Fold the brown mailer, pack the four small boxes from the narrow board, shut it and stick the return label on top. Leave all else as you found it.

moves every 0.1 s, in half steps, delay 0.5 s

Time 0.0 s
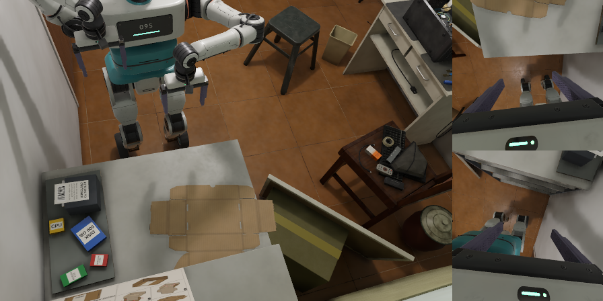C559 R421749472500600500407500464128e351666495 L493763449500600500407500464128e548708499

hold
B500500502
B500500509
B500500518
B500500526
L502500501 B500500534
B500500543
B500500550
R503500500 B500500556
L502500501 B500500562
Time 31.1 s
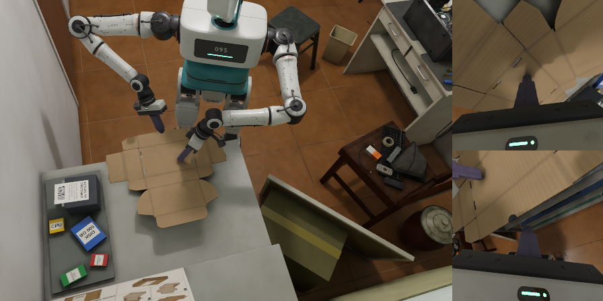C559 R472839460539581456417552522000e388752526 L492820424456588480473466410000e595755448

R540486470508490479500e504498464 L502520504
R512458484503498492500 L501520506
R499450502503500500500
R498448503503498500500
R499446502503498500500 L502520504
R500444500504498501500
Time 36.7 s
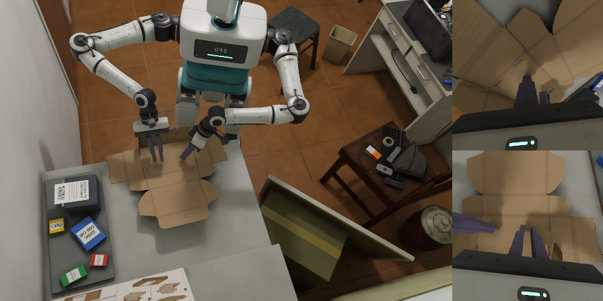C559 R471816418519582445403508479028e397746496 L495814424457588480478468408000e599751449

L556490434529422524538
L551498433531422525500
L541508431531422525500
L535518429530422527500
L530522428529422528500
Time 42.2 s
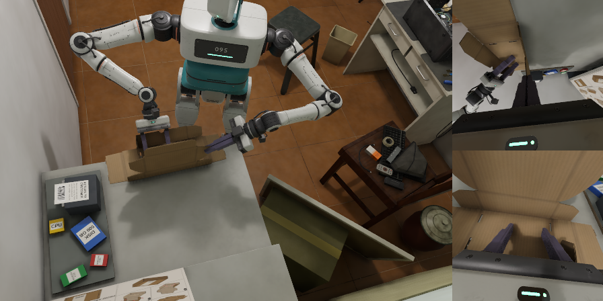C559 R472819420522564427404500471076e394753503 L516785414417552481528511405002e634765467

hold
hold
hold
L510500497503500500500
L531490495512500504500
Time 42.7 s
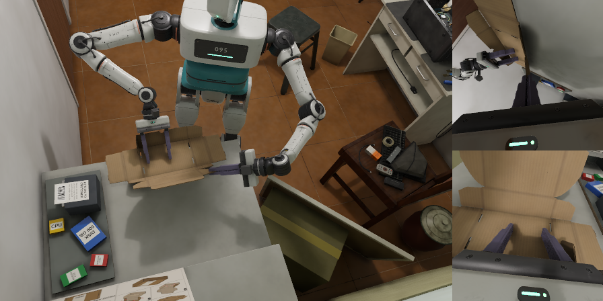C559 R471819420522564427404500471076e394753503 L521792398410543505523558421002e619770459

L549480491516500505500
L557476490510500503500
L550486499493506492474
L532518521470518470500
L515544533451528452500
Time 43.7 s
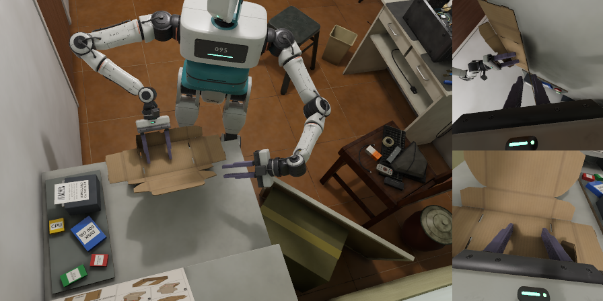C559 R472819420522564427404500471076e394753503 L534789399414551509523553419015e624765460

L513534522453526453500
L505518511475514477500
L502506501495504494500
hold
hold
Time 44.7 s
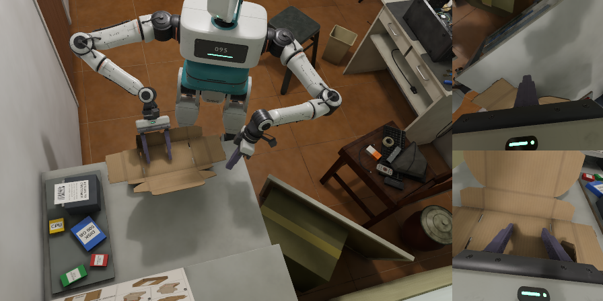C559 R472819420522564427404500471076e394753503 L541807411467591473491469405000e630754462

L461540499
L460538500
L459536502
L460516510497498498500
L461492523494498498500
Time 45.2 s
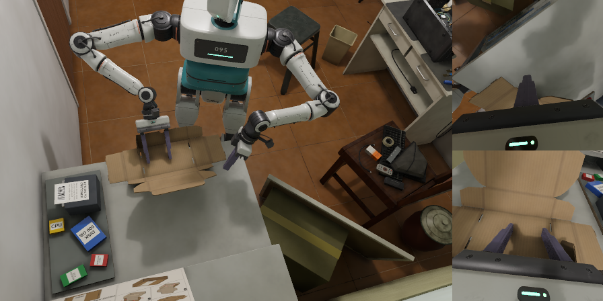C559 R471819420522564427404500471076e394753503 L537810412467591474491469405000e627756460

L456478533496500499500
R493522502 L455476531496500499500
L454476529494500498500
L452480525494498498500
L449484515494498498500e454486481
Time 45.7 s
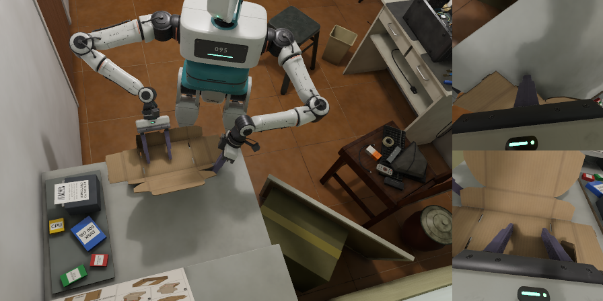C559 R472819420522564427404500471076e394753503 L527819413468591473492469405000e619760456

R494522501 L448490504496500499500
L447498491497500500500
L449506478
L458512469
L468516466
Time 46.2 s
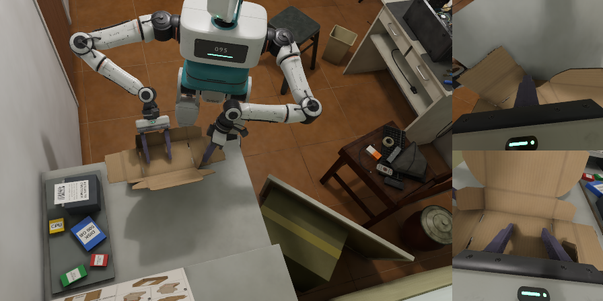C559 R471819420522564427404500471076e394753503 L515813421470589467492463407000e610758452

L478518469
L486514475499500502500
L491484509
L496448549
L504426570502500501500
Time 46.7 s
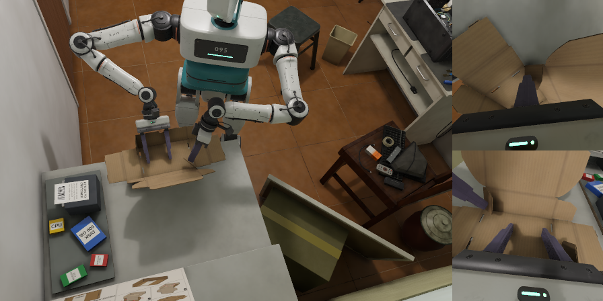C559 R471819420522564427404500471076e394753503 L502813418471589465493461408000e596757449

L510424571503502500500
L513448577504498501500
L513482587505494504500
L513502591504492505500
L512504593505492506500
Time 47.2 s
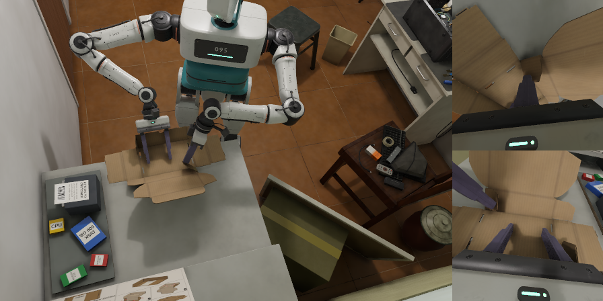C559 R472819420522564427404500471076e394753503 L498809419470588464493461408000e593756448

L513504594505492506500
L512506593504492505500
L507526585506494502500
L503548574507496500500
L501570546503500500500
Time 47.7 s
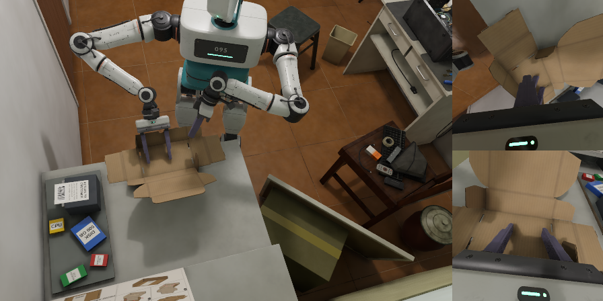C559 R472819420522564427404500471076e394753503 L502798442468588465497462407000e595751448

L502584511495502496500
L504582474480502493500
L507568446470500490500
L511532441473500493500
L513496448485500497500
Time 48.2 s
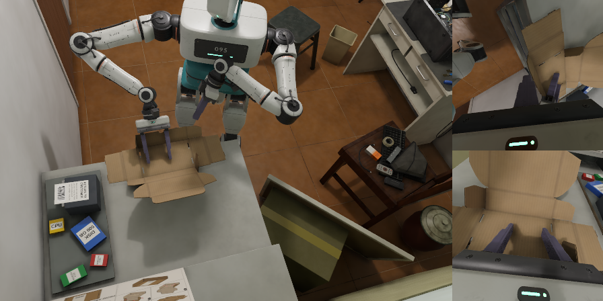C559 R471819420522564427404500471076e394753503 L505803466466588467505466406000e590756448

L514478453494498498500
L509474454497498498500
L498476452498498499500
L485480452497498500500
L472484460499498502500
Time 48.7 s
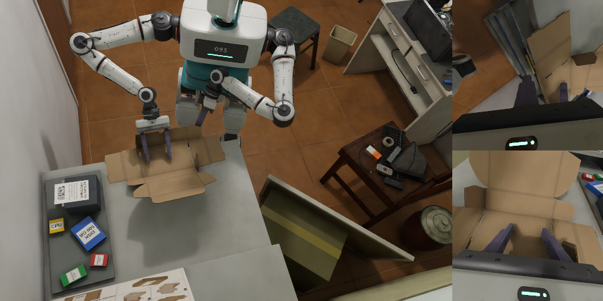C559 R471819420522564427404500471076e394753503 L506821459470582451502449414000e588763449

L462490467503500502500
L455496477505500504500
L449502485505502504500
L450508498505502504500
L456512505
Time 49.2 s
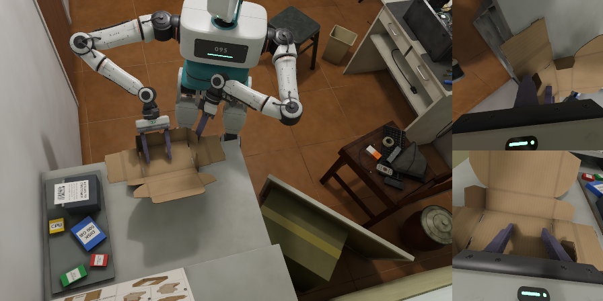C559 R472819420522564427404500471076e394753503 L507815447472581448502446416000e593757449

L467514511503500502500
L477510511503502502500
L499474512e502482497
L525430513e523456492
L539406521
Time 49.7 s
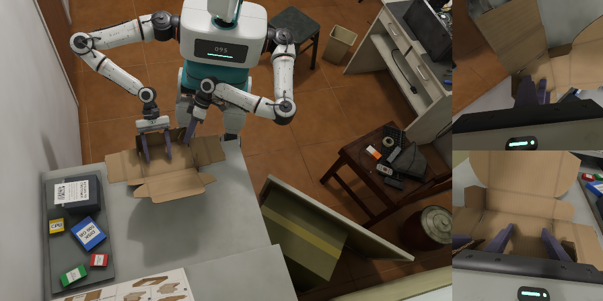C559 R471819420522564427404500471076e394753503 L495814442470582451503450414000e585757448

L539410531
L538458540500502503500
L537514544499508509500
L539544546496510512500
L539548546497510510500
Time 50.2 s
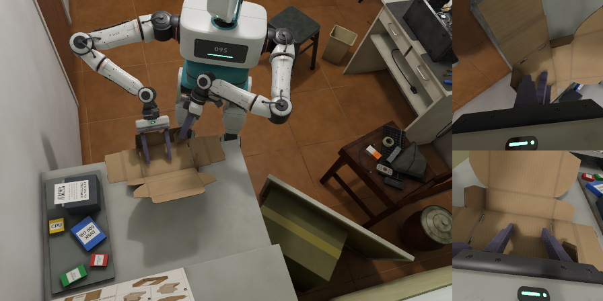C559 R471819420522564427404500471076e394753503 L492809445469582453503451413000e583754448

L524532532500508507500
L509512511
L500504500
hold
hold
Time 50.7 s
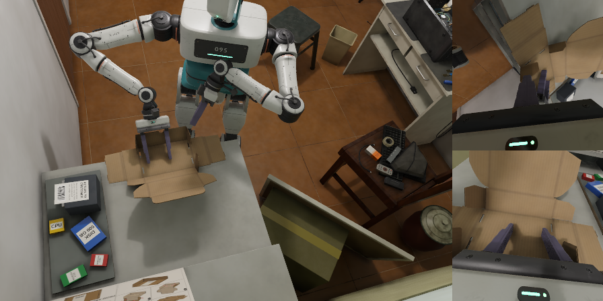C559 R472819420522564427404500471076e394753503 L503802456461579453502450414000e593753448

hold
L500500497
L501502496
hold
hold
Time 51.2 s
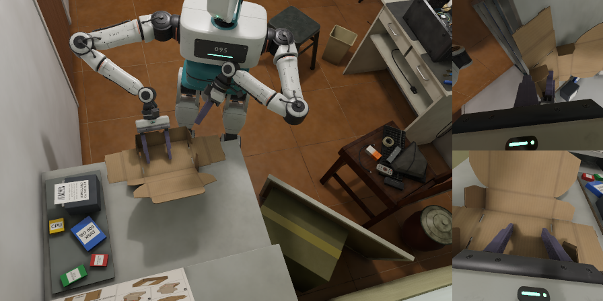C559 R471819420522564427404500471076e394753503 L507806461457578454501449414000e597756449

hold
L502540501
L504580505
L503594502
L505590494
L512570467492500497500e525524510
L519542444486500495500e525502506
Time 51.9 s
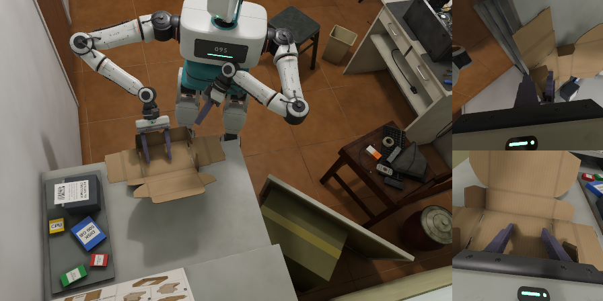C559 R471819420522564427404500471076e394753503 L507806460457578454501449414000e598756449

L513498458e520482500
L508460486497500500500e512470494
L501442498
L496442495
L486446492
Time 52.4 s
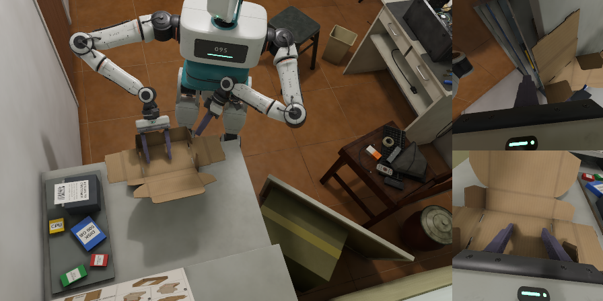C559 R472819420522564427404500471076e394753503 L508828458458577452500447415000e602768453

L474448491
L463458486
L457470484
L460480483
L471490489
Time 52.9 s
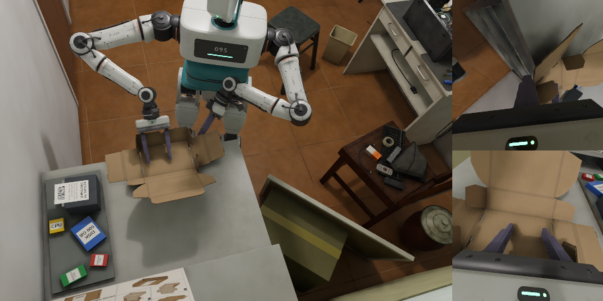C559 R472819420522564427404500471076e394753503 L510818453458575449500444417000e603760451

L497498508
L522502528
L531498542503502500500e512496501
L525484540506500499500
L512456511512492494500
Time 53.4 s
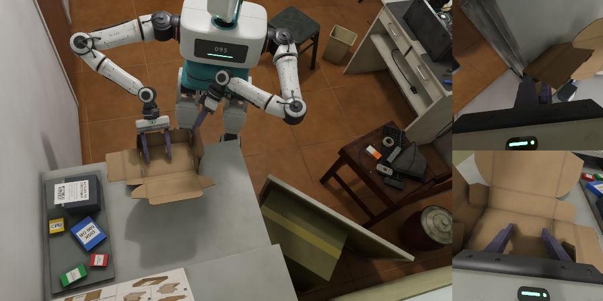C559 R471819420522564427404500471076e394753503 L501809451459576449499444417000e595756449

L498436479520482490540
L483444455532476494540
L472466443543474502540
L466488435549476511540
L461506434548478513540
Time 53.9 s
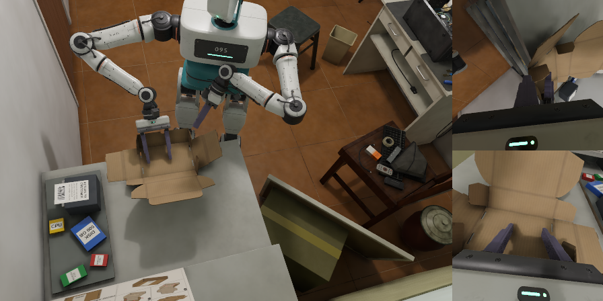C559 R472819420522564427404500471076e394753503 L506807458458576450499445416000e595755448

L459530438541480512530
L458554442530484510500
L464576454515492506500
L470588466
L476582475499500502500
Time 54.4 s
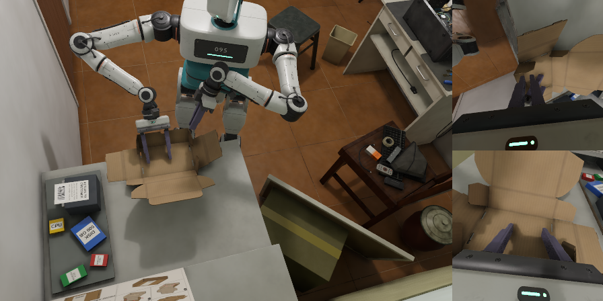C559 R471819420522564427404500471076e394753503 L501795447468590471517475405023e593750448

L480570480
L483554485
R494516505 L490538490
R485484521513502502500 L495524494
R474450533519504501500
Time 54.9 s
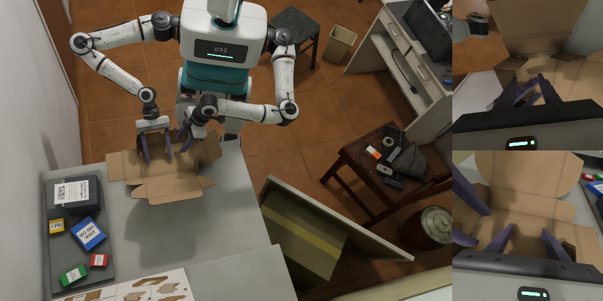C559 R472819420522564427404500471076e394753503 L490810433464593490529501404053e588761449

R467430525525510493500
R463434517535520483460
R465446507539526477460
R467458498540530472460
R468462494540532470500
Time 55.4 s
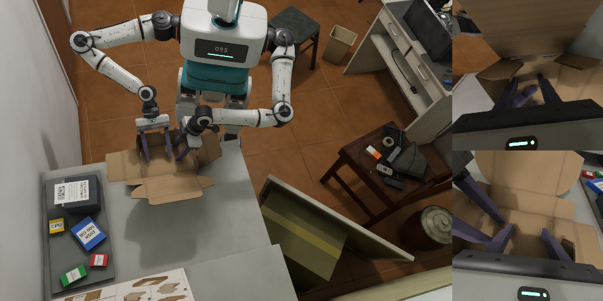C559 R470816423521568430404501472076e392749507 L487820430464593489529500404053e585765450

R465462490540534470460
R464468471536534472460
R463476448532534474464
R463488426525530479500e518482451
R462498410517526483500e525488439
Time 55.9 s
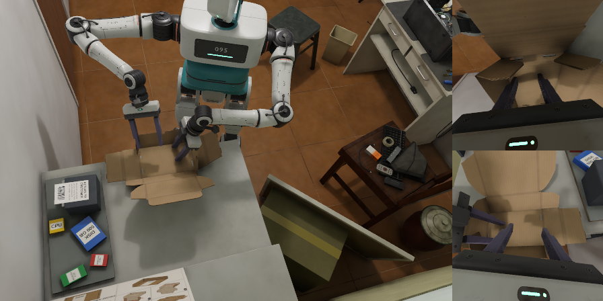C559 R461802427522582447403523494070e390743512 L487820430464593489529500404053e585765450

R461502404514526488500e530494435
R460508406514528488500
R462514406513526489500
R468528408511522491500
R484552417509514494500
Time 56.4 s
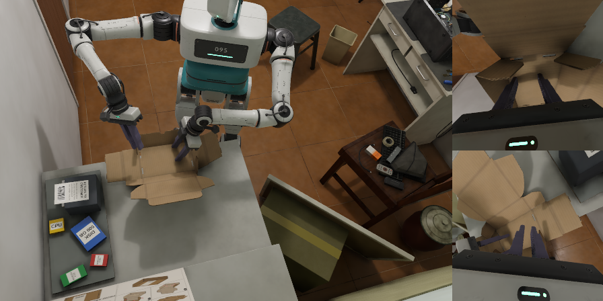C559 R452794417532589466416543534006e393739505 L487820430464593489529500404053e585765450

R497568433507506500500
R500550460
R496522485
R494506498499502502500
hold
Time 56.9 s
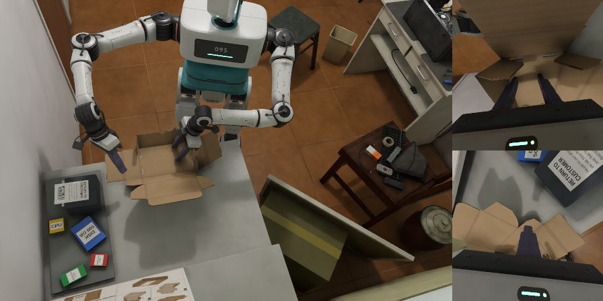C559 R442796392535589470432546558000e403740485 L487820430464593489529500404053e585765450

R500504497
hold
hold
R498506496
R496508495
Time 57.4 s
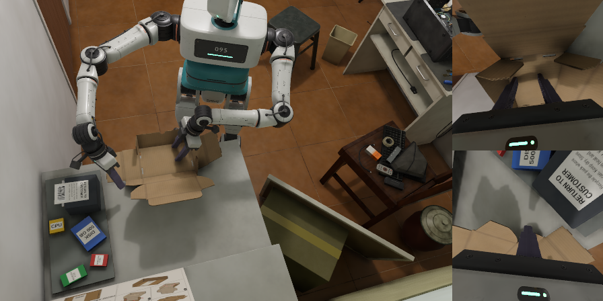C559 R441805384535590473434544561000e411743476 L487820430464593489529500404053e585765450

hold
hold
hold
R491534496504502501500
R488564496509506504500
R505572506515506506500
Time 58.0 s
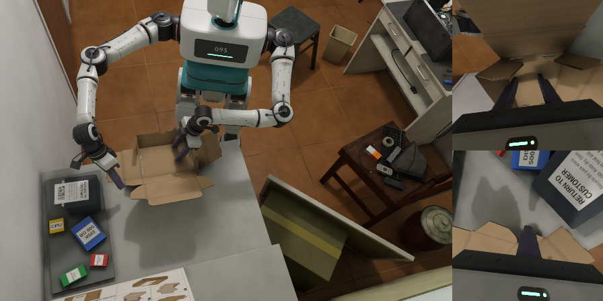C559 R441806383534590472434544561000e411744476 L487820430464593489529500404053e585765450

R521558518516502505500
R520528534506492502500
R514498545494484498500e454488539
R519486556492482497500
R524480555494482498500
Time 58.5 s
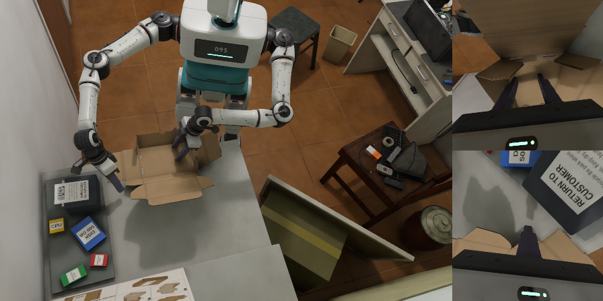C559 R440814383532592476435540565000e413746474 L487820430464593489529500404053e585765450

R527474544491482499500
R528474540490484497500
R537480534490482497500
R543490529491480499500
R550500519493480500500
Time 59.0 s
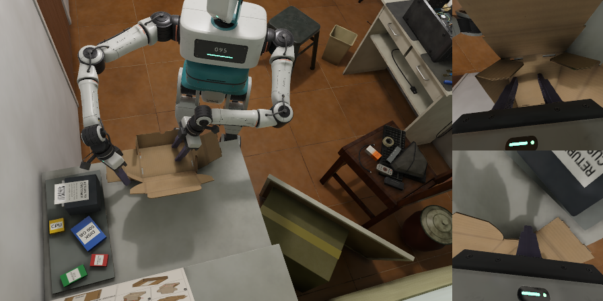C559 R444816394533592479429539558000e408746479 L487820430464593489529500404053e585766450

R553510509494480498500
R552520496494480498500
R544526487496480499500
R531524485496484499500
R517516490496488499500
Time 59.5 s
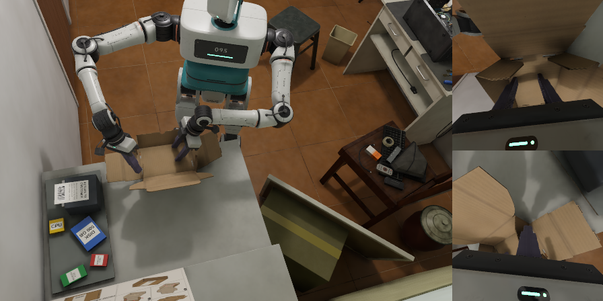C559 R455810404538589476421545541000e401744489 L487820430464593489529500404053e585766450

R493480517
R470442545
R451424556e458470561
R445426554499500502500e460472568
R434448556489496505500e456484587
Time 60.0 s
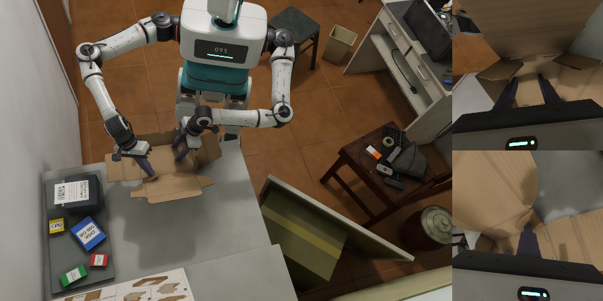C559 R466815402542588478415547525000e404747484 L487820430464592489529500404053e585766450

R425474562477494508500
R416484565472496512500
R418490564473500510500
R437528556488516499500
R453570547505536489500
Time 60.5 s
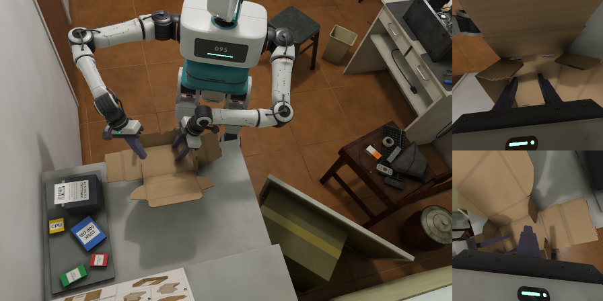C559 R457799415541588475414546522000e396742496 L487820430463592489529500404053e585765450

R462592539511540485500
R469598532508534489500
R483602517506520495500
R497602498502508497500
R509584464494502498500
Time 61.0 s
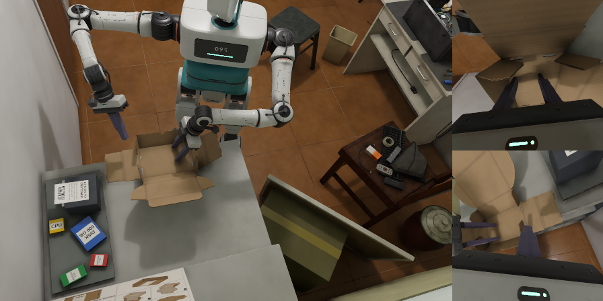C559 R436802434533583456415547523000e388745534 L487820430463592489529500404053e585765450

R512556442487500498500
R509508457
R500464483
R501446496498500499500
R506446499
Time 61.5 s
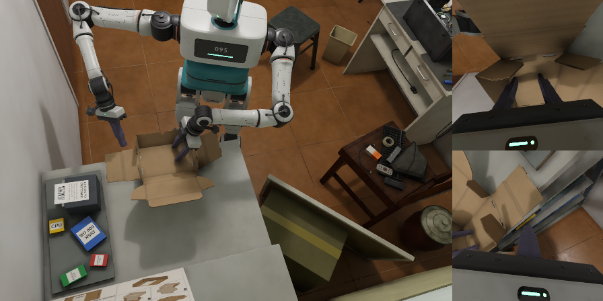C559 R433827437531583453423551539000e388746536 L487820430463592489529500404053e585765450

R516448499
R524450500
R532458504
R537466507
R538476506
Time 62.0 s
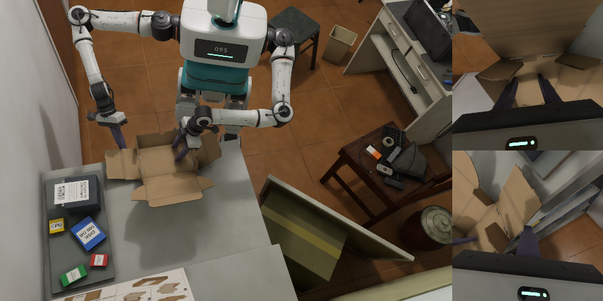C559 R435823430532580449424554536000e388747531 L487820430463592489529500404053e585765450

R527482507 L503522502
R487482521 L503518502
R446472533503500500500e503502564 L506516499
R450450518514506505500 L522516477
R478428489526514509540 L541516451
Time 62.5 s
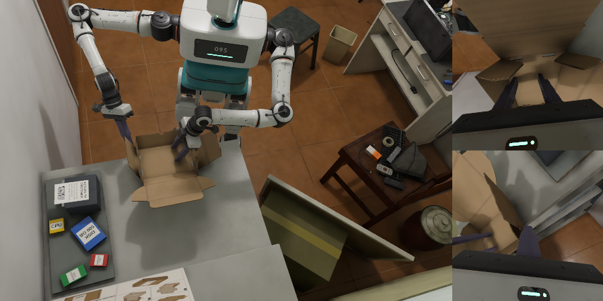C559 R442812432532580449423553536000e388746533 L486820430463592489530500405053e585765450

R505428466535524510540e501482390 L553516435
R522440457540534510540e515466357 L553516435
R538460451537540510540e532460345 L552516436
R552480449535544510540e547458354 L551516441
R561492448533546509540e564462361 L537516460
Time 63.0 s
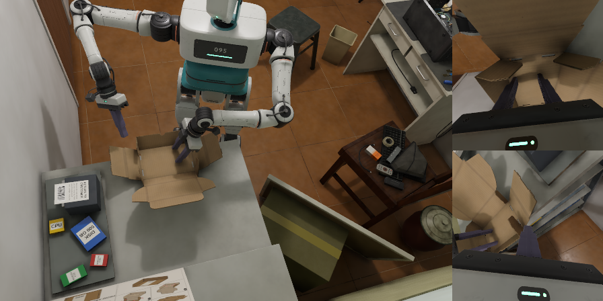C559 R436802437528583453424549542000e388746539 L488820427463592489529500404053e586766450

R563498444531546508540
R564506440528544506539
R560516435525540506500
R549530429516528505500
R536540430508516503500
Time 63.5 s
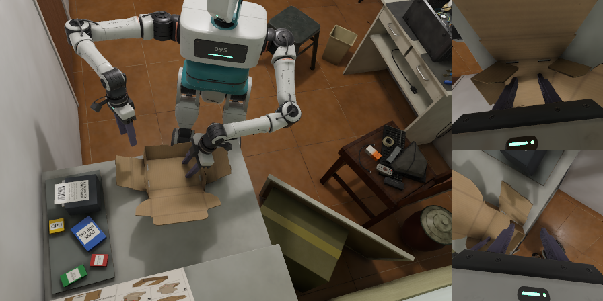C559 R445790425509597478443523579080e394738503 L500820411463592489528500404053e592764450

R517530456504508501500
R505514484500502500500
hold
R500502497
R502504494
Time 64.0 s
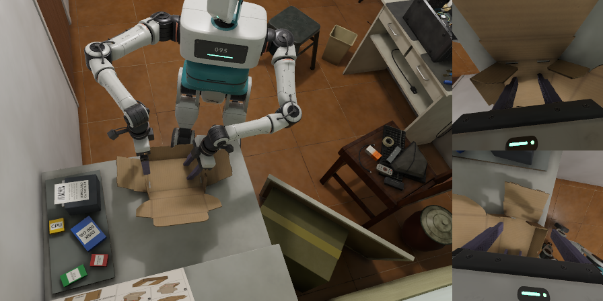C559 R460793407500600500473500596127e418733472 L500820410463592489528500404053e593764450

R499516487496504499500
R497528480494508498500
R496532482494508498500
R496530485496506499500 L508508499
R497524490498504499500 L516472512
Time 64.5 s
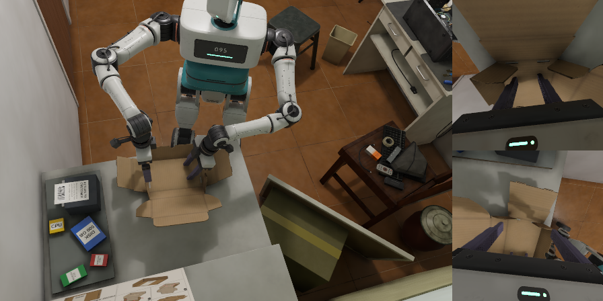C559 R461796404500600501475499597127e423734467 L500820410463592489528500404053e593764450

R501520496498502499481 L527428527
R503514502 L528398533
R502516507497500500465 L528402533498504499500
R504516505496500499500 L534420528489518495500
R502516507496500499483 L544438525478534489460
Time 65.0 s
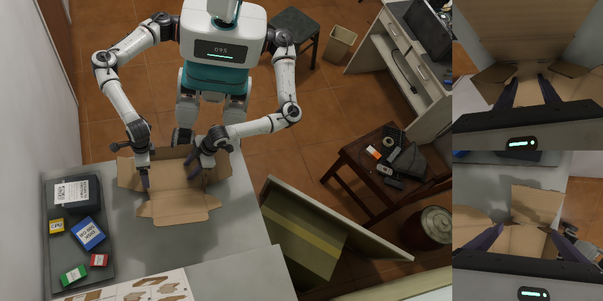C559 R460803400500600497481503598127e423737467 L501820410464593490528500404053e593764450

R504518508 L547458517473546486500
R505516506 L545476510471550486500
L544486507469552485500
L544486507468552486500
L542484506468552486500
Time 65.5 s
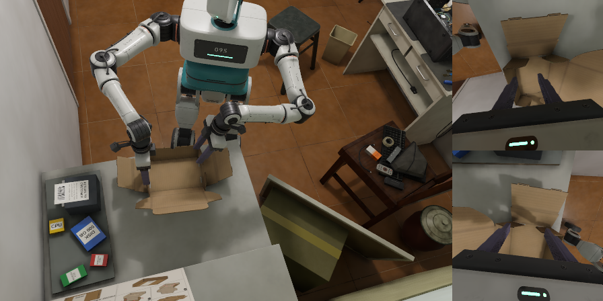C559 R461804400501600494482506598081e422738468 L510796418465592486520493402053e602754449

L542484506469552485500
L542486506469552485500
L544490505469552482500
L554502500472550474500
L565518493474546468500
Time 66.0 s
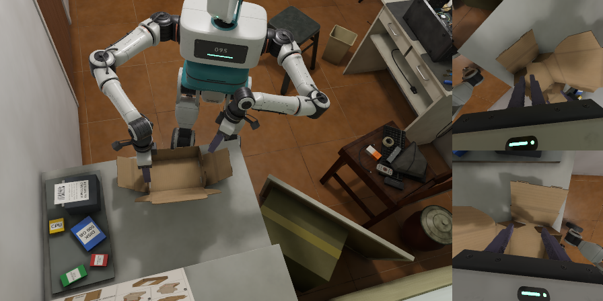C559 R462805400501600493482507598074e421738468 L523789421467591474471464411013e615749453

L569530486477542463500
L569540484480540460500
L543560482480532473500
L513580482483522490500
L488578486488512503500
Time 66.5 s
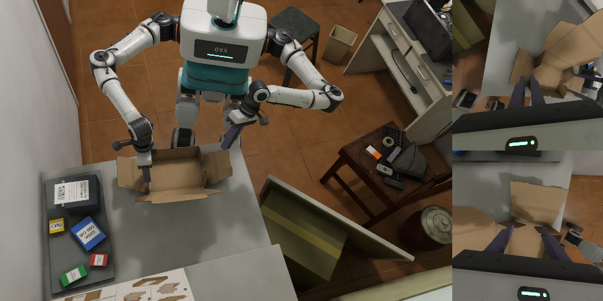C559 R462805400501600493482507598074e421738469 L537787422468587464428453450013e628747460

L474560491495504511500
L482534497499500509500
hold
hold
hold
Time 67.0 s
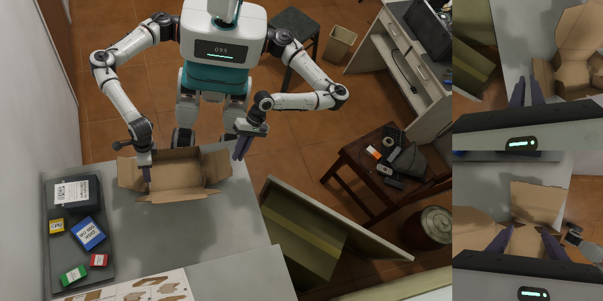C559 R462805400501600493482507598074e421738469 L548803418475586455408464483013e636751466

L489498495499498502500
L479494492499498504508
L467480491499498509500
L458464489497500515526e488490489
L455468490497500518500
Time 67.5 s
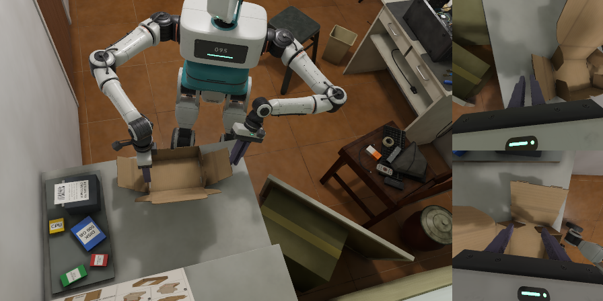C559 R462805400501600493482507598074e421738468 L545809417470583454410459484013e637757468

R499516504502500501483 L459482492497500518524
R500518507 L457490491497500515500
R501522508503500500467 L455490490497500510500
R500524507 L449488488
R499520504502500501481 L449488488500500503500
